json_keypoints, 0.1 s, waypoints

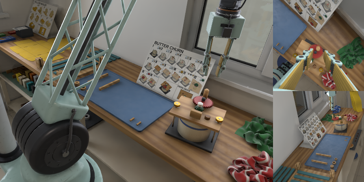R 753 -105 303, 1 0 -100, 57 -82 1, 42. Base. Camera -148 -395 716, 67 53 -53, 65 -76 7
{"arm": {"points": [751.0, -104.4, 423.2, 735.3, -79.3, 302.9, 770.3, -130.3, 303.6]}, "base": [0.0, 0.0, 0.000]}

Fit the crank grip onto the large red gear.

{"arm": {"points": [753.3, -104.8, 457.2, 723.7, -63.1, 337.3, 782.0, -146.5, 337.1]}, "base": [0.0, 0.2, 0.000]}
